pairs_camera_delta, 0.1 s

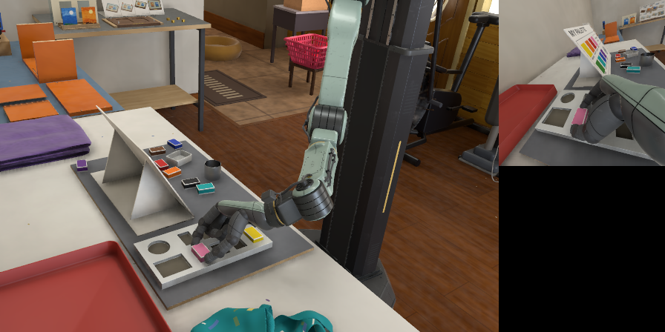R -99 180 1021, -66 75 -7, -56 -43 71, 25, tips 20 26 148, 20 86 150, 8 54 76, -14 52 67. Base. Camera 689, 6 -88 -47

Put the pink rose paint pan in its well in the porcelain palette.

position x=+0 y=+1 z=+1 rotation rx=+0.1 ry=+0.0 rz=-0.1 grip=+3 thumb thumb_x=+1 thumb_y=-2 thumb_z=+0 index index_x=+0 index_y=+2 index_z=+0 middle middle_x=+0 middle_y=+0 middle_z=+0 ring ring_x=+0 ring_y=+0 ring_z=+0
